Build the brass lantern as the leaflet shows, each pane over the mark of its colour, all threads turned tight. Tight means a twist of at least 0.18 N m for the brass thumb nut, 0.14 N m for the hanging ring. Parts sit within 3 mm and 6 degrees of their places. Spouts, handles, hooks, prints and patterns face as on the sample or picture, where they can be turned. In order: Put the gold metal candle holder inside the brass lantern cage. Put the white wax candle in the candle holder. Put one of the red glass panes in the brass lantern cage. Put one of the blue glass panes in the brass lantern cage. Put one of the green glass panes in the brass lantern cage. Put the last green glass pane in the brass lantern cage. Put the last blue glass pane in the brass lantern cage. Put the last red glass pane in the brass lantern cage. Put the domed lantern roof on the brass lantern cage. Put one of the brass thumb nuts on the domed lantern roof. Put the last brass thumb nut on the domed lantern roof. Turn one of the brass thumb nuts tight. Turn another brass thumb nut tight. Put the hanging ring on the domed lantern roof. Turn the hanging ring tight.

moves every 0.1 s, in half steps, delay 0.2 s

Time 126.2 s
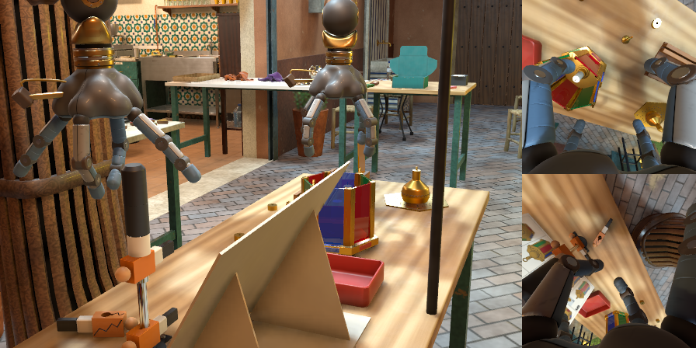C514 R436561471500600500519500598035t500473679i646500657m500527679r354500658e343453444 L546569584499600501433499574158t500591679i587500679m500414679r414500679e543456679

L578514571t500492500i489500500m500512500r512500500e490500543
L578514571500498498500t500491500i489500500m500512500r512500500
L576516571t500491500i488500500m500512500r512500500
L577518569t500491500i488500500m500512500r512500500e488512530
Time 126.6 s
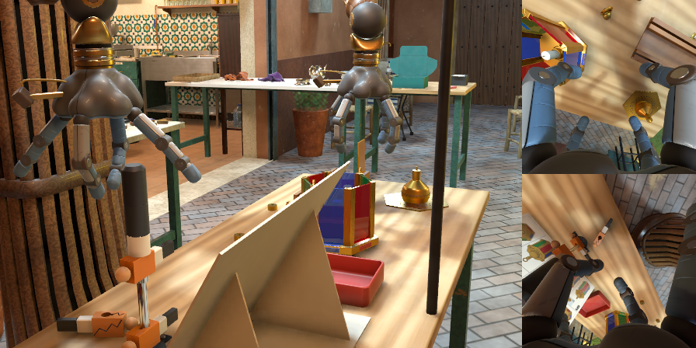C514 R436562471500600500519500598035t500473679i646500657m500527679r354500658e342454444 L563572599499600501433499574134t500581679i573500679m500428679r428500679e541456690

L577522569t500491500i488500500m500512500r512500500e489514524
L577524569498498498500t500490500i488500500m500512500r512500500e490516523
L575528569t500488500i488500500m500512500r512500500e490520519
L575528569t500488500i487500500m500513500r513500500e495524507
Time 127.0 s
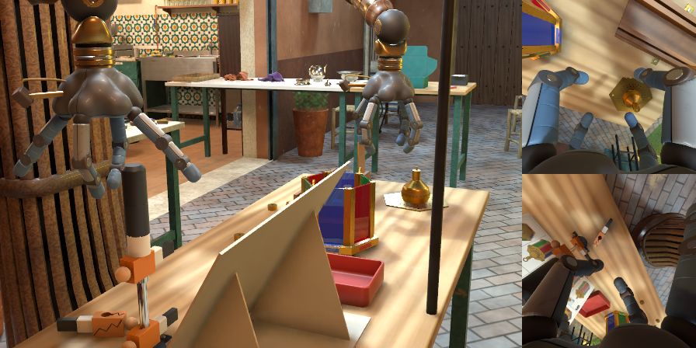C514 R436562471500600500519500598035t500473679i646500657m500527679r354500658e343453444 L580577614499600500432499573107t500569679i559500679m500442679r443500679e538459697

L575534567t500488500i487500500m500513500r513500500e493532503
L570538564t500488500i487500500m500513500r513500500e494534497
L552538548500498498500t500487500i487500500m500512500r512500500
L535534533t500487500i494500500m500506500r506500500
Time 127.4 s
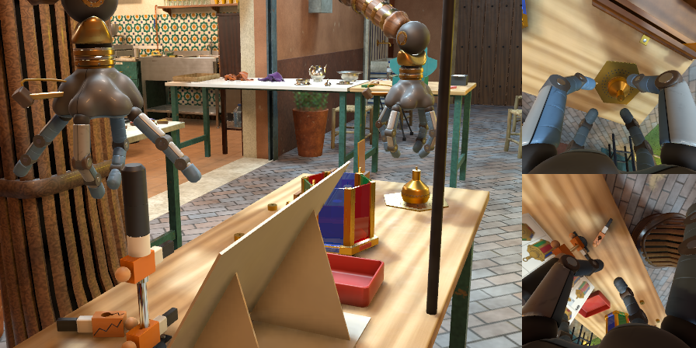C514 R436561471500600500519500598035t500473679i646500657m500527679r354500658e342453444 L597584628499600500432499573075t500553679i543500679m500458679r458500679e536465699

L516522515t500487500i495500500m500505500r504500500
L503506505t500498499i495500498m500505498r505500498
Lt500492496i483500493m500516493r516500493
Lt500495500i499500500m501500500r501500500
